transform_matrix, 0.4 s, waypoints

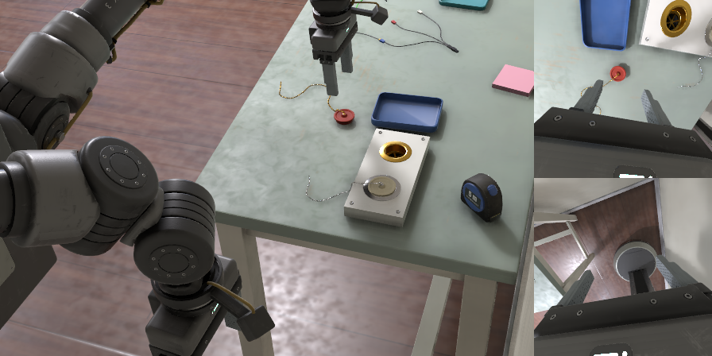R 454 56 272, 0 0 -100, 0 -100 0, 110. L 319 798 111, 7 -1 -100, 0 -100 1, 68. Camera 775 -326 982, -37 64 -68, 90 42 -10
right matrix: 1.000 -0.001 0.000 0.454 -0.001 -1.000 -0.001 0.056 0.000 0.001 -1.000 0.272; gripper: 0.110
left matrix: 0.998 -0.003 0.066 0.319 -0.002 -1.000 -0.007 0.798 0.066 0.007 -0.998 0.111; gripper: 0.068

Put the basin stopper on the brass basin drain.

right matrix: 1.000 -0.001 0.000 0.454 -0.001 -1.000 -0.001 0.056 0.000 0.001 -1.000 0.271
left matrix: 0.996 0.004 0.089 0.318 0.004 -1.000 0.003 0.809 0.089 -0.003 -0.996 0.035
